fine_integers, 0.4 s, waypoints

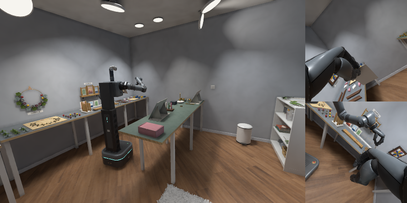R 485 -169 387, 1 0 -100, 9 100 0, 25, tips 16 26 124, 25 67 124, 6 68 125, -14 68 121. L 629 167 385, 61 -10 -79, -78 13 -62, 0, tips 17 -38 123, 24 -50 125, 6 -51 123, -12 -45 120. Base. Camera -1642 -1343 649, 91 36 -20, 36 -93 -4
48494,-16868,38727,1343,31244,53,2527,1623,2565,12387,2536,6713,12435,560,6772,12468,-1442,6752,12094,62912,16692,38460,-16977,20022,-6842,0,1722,-3800,12253,2368,-4952,12464,560,-5144,12279,-1242,-4520,12008,0,0,0

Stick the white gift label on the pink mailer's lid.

48487,-16928,38718,1346,31223,66,2543,1630,2555,12389,2539,6719,12433,560,6778,12465,-1414,6739,12090,62902,16647,38470,-16976,20019,-6828,0,1967,-4844,11923,2270,-4068,12147,560,-4615,11999,-1279,-4570,11986,-13147,-969,1540
